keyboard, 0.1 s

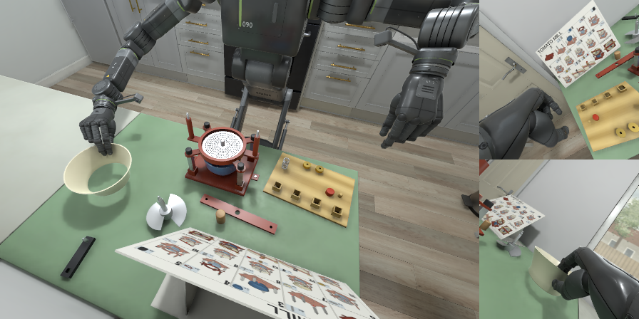R -381 484 433, 13 69 -71, 13 -72 -68, 0, tips 15 39 124, 23 53 125, 7 53 125, -10 43 56, -22 42 51. L 346 330 355, 0 100 0, 34 0 94, 14, tips 15 -26 124, 15 -67 126, 6 -44 74, -10 -40 66, -22 -39 60. Base. Camera 562, 2 76 65, 100 -3 0

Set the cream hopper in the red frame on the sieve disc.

-
